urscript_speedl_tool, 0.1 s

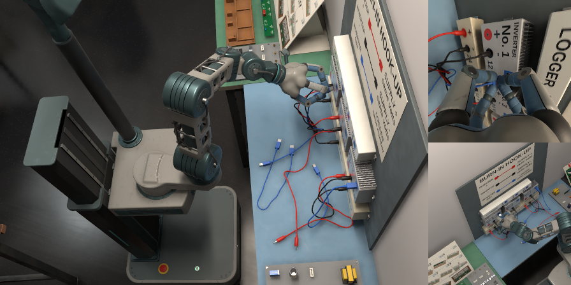R 164 1139 791, 83 56 0, 40 -58 -71, 10, tips 0 -20 154, 9 0 150, 0 9 150, -19 0 154. Base. Camera 1377, -14 87 48, 99 16 0

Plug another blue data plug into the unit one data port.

speedl(in_tool([0.020, 0.020, -0.010, 0.71, -0.68, 0.04]), a=5)
rq_move(255)
set_thumb([0.000, 0.000, 0.000])
set_index([0.000, 0.000, 0.000])
set_middle([0.000, 0.000, 0.000])
set_ring([0.000, 0.000, 0.000])
set_base([0.000, 0.000, 0.00])
